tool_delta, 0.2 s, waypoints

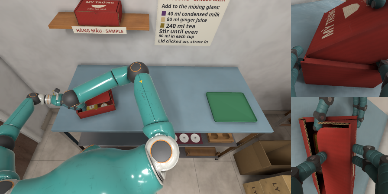R -344 689 485, -19 82 55, -25 -58 78, 43, tips 0 -31 145, 12 29 147, -12 29 146. L -412 765 531, 92 33 19, 26 -18 -95, 126, tips 0 72 146, 12 -71 147, -12 -71 146. Base. Camera 833, 2 80 60, 100 -2 0

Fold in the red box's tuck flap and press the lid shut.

R499500503500500500485t500504500i500495499m500495499 L500500492493498498499t500499500i500500500m500500500 B500500500
